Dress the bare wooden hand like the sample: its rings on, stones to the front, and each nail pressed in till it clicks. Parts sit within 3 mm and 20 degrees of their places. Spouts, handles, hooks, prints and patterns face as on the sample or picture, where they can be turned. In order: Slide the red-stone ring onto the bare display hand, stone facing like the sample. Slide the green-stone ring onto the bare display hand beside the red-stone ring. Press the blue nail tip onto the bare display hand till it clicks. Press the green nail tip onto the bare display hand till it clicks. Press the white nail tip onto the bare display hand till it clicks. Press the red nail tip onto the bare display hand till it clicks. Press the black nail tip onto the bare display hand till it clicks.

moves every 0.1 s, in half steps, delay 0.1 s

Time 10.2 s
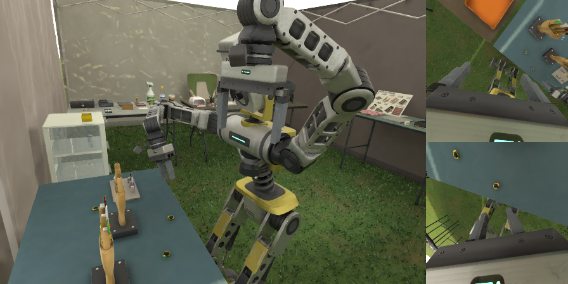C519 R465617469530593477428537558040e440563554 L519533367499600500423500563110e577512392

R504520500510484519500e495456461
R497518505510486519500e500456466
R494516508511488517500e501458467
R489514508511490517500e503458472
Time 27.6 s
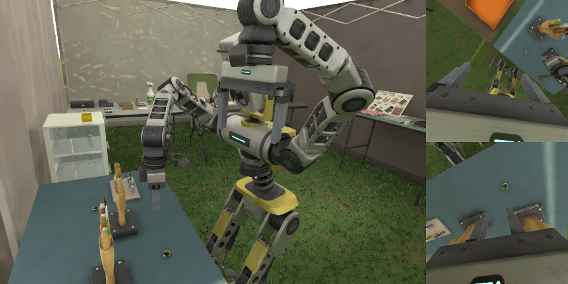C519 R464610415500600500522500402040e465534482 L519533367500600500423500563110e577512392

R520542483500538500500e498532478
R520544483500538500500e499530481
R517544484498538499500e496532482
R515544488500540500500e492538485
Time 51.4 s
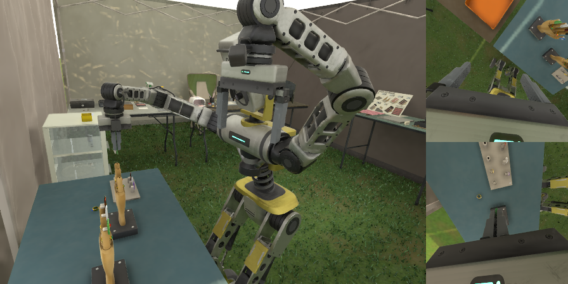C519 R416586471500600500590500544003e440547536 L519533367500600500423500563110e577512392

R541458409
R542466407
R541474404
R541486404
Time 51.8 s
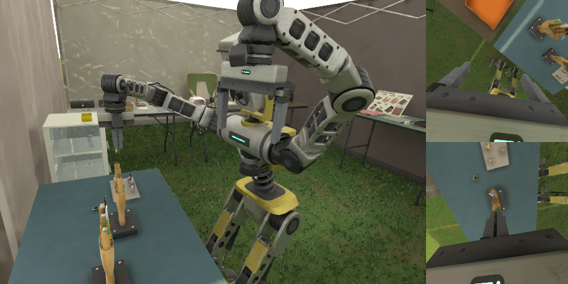C519 R425578450500600500590500544003e442542517 L519533367500600500423500563110e577512392

R540506410e524492420
R534526421
R520536452
R507538483
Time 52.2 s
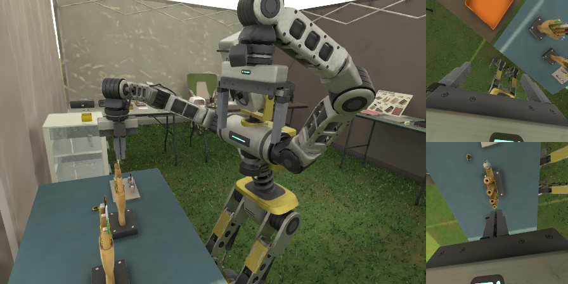C519 R432582433500600501590500544003e446542502 L519533366499600500423500563110e578512392

R501530498
R499520502500502500500
R500510500
hold
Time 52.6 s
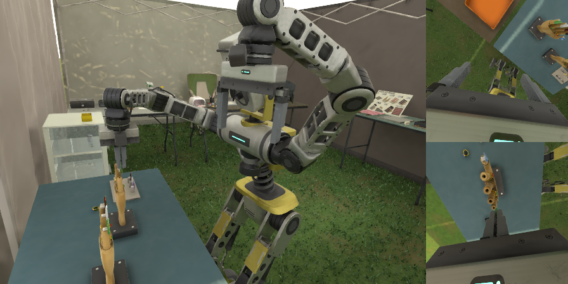C519 R432587433500600500590500543003e445544503 L519533367499600500423500563110e578512392

hold
hold
R500510500
R500520500
R499524502
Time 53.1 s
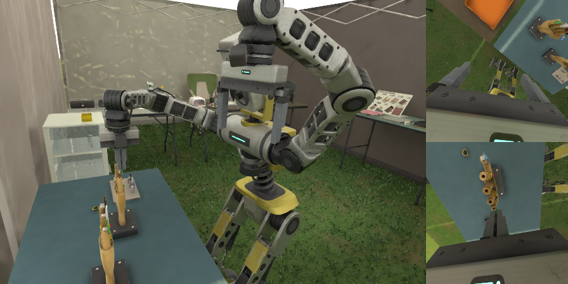C519 R432589433500600501590500543003e445545503 L519533367499600500423500563110e578512392

R499522502
R500520500
R500520500
R500520500
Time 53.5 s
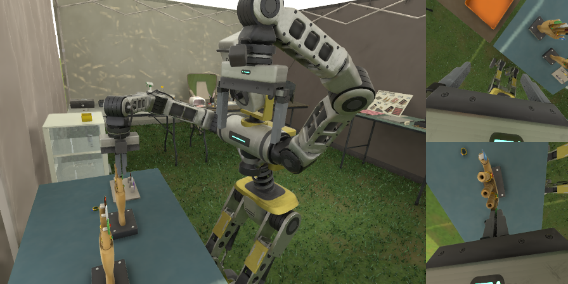C519 R432594433500600500590500543003e444547504 L519533367499600500423500563110e578512392

R500516500
R502516501
hold
hold
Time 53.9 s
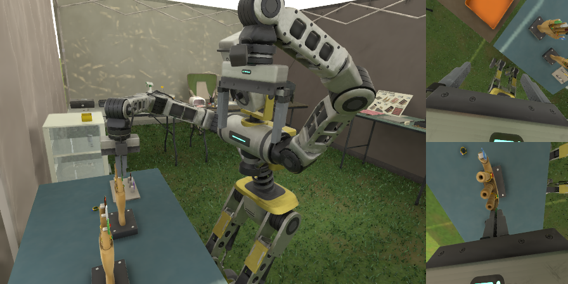C519 R432594433499600499590501543003e443548504 L519533367499600500423500563110e578512392

R500506500
R502496501
hold
R502498501
hold
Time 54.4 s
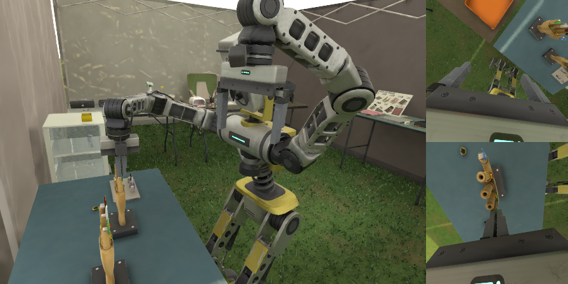C519 R432594433500600500590500543003e444548504 L519533367499600500423500563110e578512392

hold
R500498500500500500523
hold
hold
R500500500
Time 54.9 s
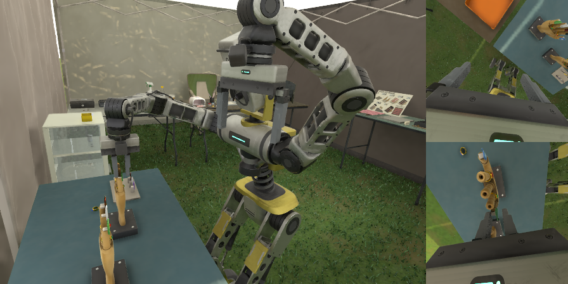C519 R432594433499600500590501543026e444547504 L519533367499600500423500563110e578512392

hold
hold
R500478500
R500454504
R495442527
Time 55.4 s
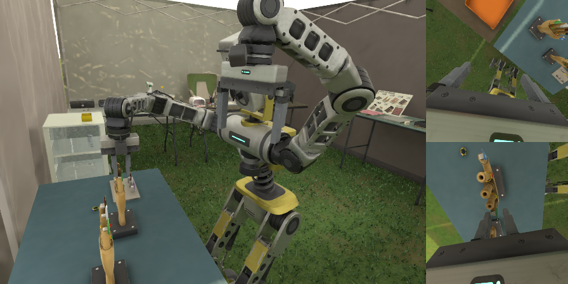C519 R432591433500600500590500543026e444545504 L519533367500600500423500563110e578512392

R487444554
R481472580
R480506595
R477530601e481514601
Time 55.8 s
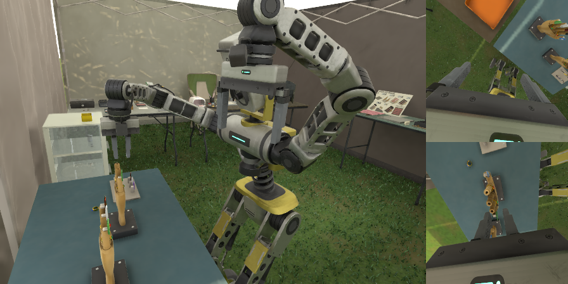C519 R429582447499600500590501543026e441544519 L519533367499600500423500563110e578512392

R478540599501498498500e489520600
R480546595
R479550593
R480554591
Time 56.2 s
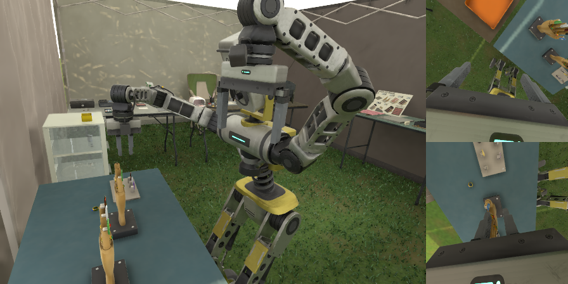C519 R424591469500600500590500544026e440550541 L519533367499600500423500563110e577512392

R482558587
R481564585
R482566583
R483570579
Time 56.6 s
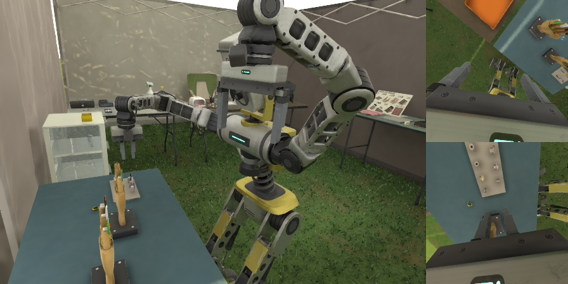C519 R420605488500600500590500544026e443559558 L519533367499600500423500563110e577512392

R484574575
R485582567
R487586556e523522542
R492582537500498500500
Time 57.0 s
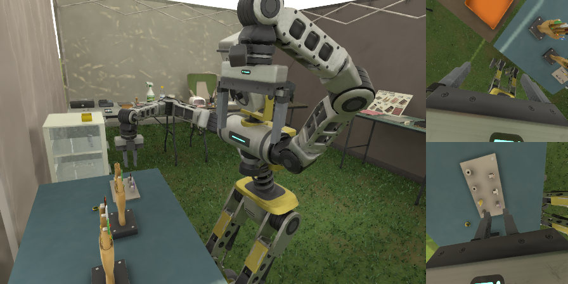C519 R417623504500600500590500544026e448566570 L519533367499600500423500563110e577512392

R496572516
R497556505
R500538500
R500524500
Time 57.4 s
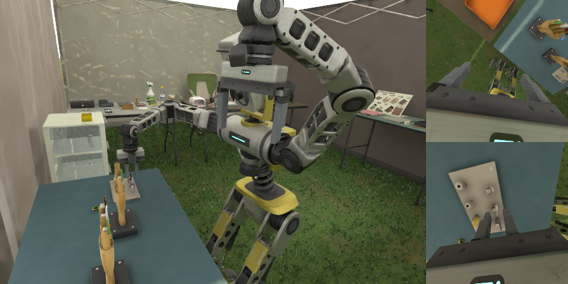C519 R416637508500600500589500545026e448569570 L519533367499600500423500563110e577512392

R500516500
hold
hold
hold
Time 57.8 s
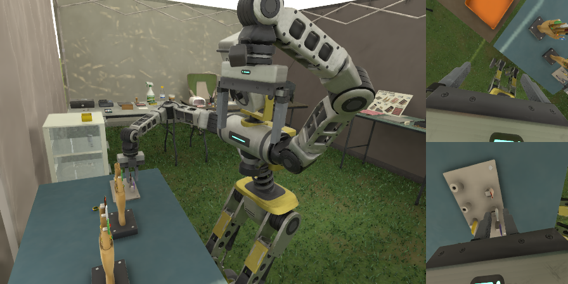C519 R416640508500600500589500545026e448569570 L519533367499600500423500563110e577512392

R500500500
R500500500500500500474
hold
hold
hold
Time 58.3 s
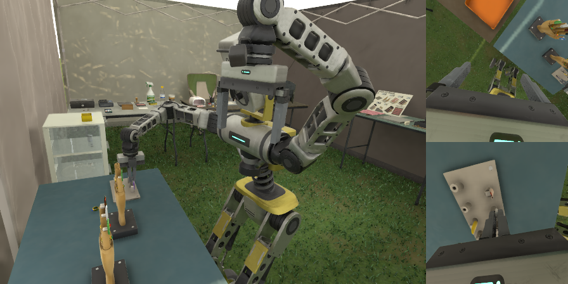C519 R416640508500600500589500545003e448569570 L519533367499600500423500563110e577512392

hold
hold
R501478498
R502452496
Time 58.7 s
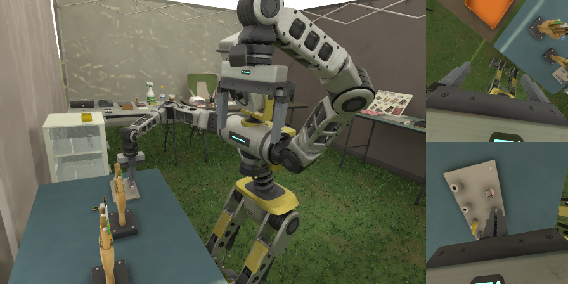C519 R416638508500600500589500545003e448569570 L519533367500600500423500563110e577512392

R503426486
R504408475
R508404459500502500500
R512410447e479462458
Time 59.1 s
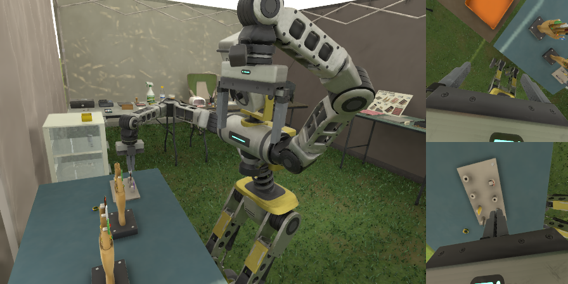C519 R417619502500600500590500544003e447564568 L519533367499600500423500563110e577512392

R513416437
R515422429
R516428422
R515430420
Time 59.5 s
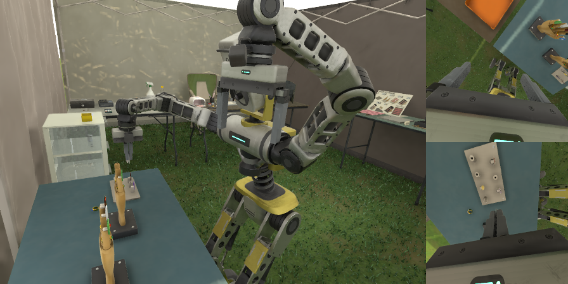C519 R420601487500600500590500544003e442556555 L519533367500600500423500563110e578512392

R517434416
R518438414
R518442413e499458416
R518446410
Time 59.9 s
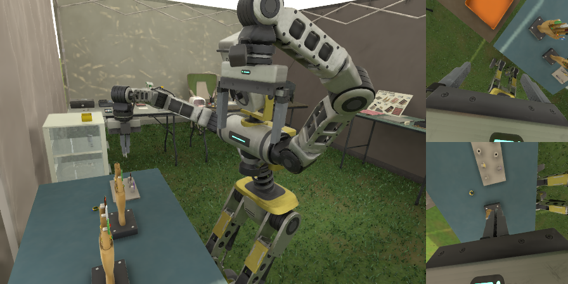C519 R424587468500600500590500544003e440547536 L519533367500600500423500563110e578512392

R519450408
R519456406500502500500
R519468406
R517482412
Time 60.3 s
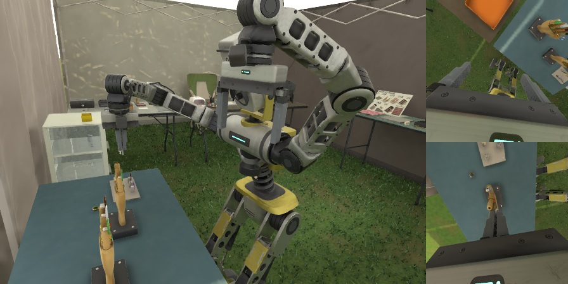C519 R428578447501600501590499543003e443541515 L519533367499600500423500563110e578512392

R510506442
R504526475
R500528496
R500518500
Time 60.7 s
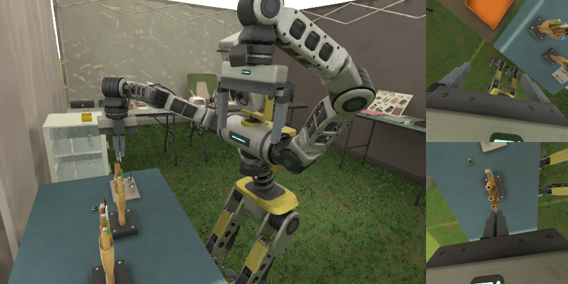C519 R430581439500600500590500543003e445542507 L519533367499600500423500563110e578512392

R500510500
hold
hold
hold
R499510502
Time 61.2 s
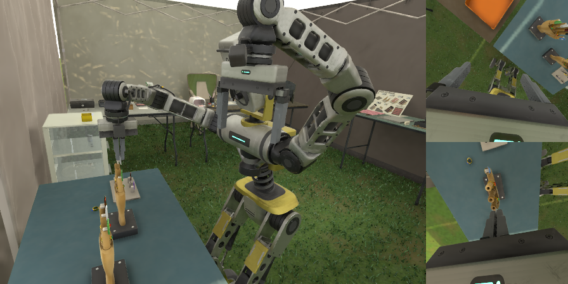C519 R430582439500600500590500543003e444543507 L519533367499600500423500563110e578512392

R499520502
R499524502
R499522502
R500520500
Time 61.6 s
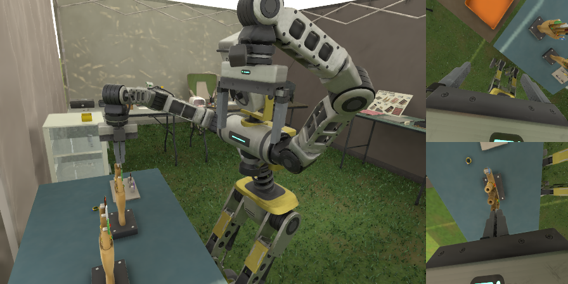C519 R430586439500600500590500543003e443545509 L519533367499600500423500563110e578512392

R500518500
R500520500
R500518500
R502516501
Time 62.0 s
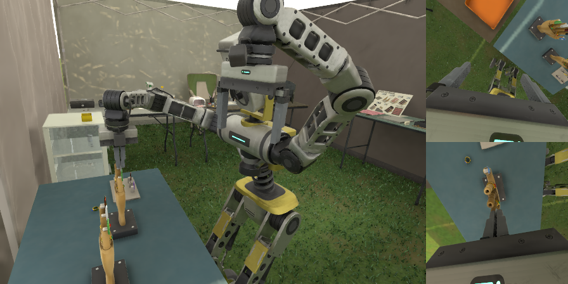C519 R429589439499600500590501543003e442546509 L519533367499600500423500563110e578512392

hold
hold
R500506500
R502498501
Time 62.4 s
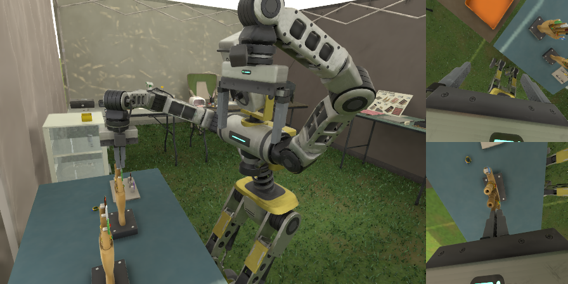C519 R429589439499600500590501543003e443546509 L519533367499600500423500563110e578512392

R502496501
R502498501
hold
hold
R500498500500500500523
